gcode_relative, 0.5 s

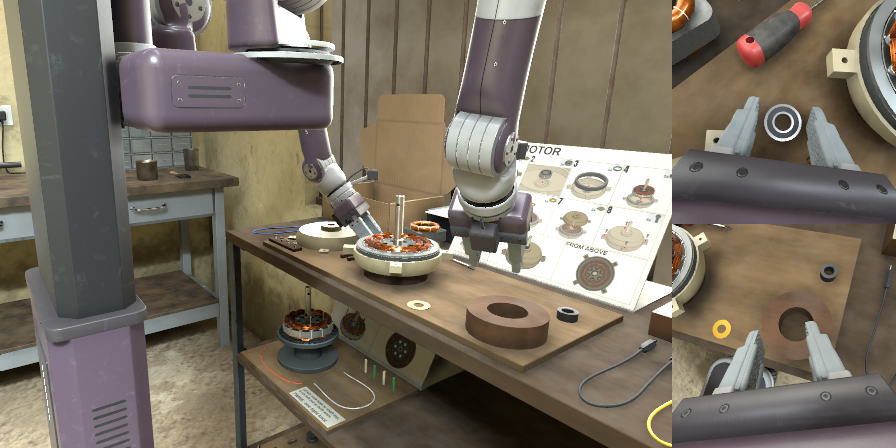R 341 -295 140, 59 27 -76, 42 -91 1, 47. L 491 135 35, 39 -51 -76, -80 -61 0, 53. Base. Camera -242 -705 352, 57 78 -24, 81 -59 1

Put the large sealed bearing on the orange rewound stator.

T2 G91 G1 X0.0 Y-0.3 Z-0.2 A0.0 B0.0 C0.0 S4.4
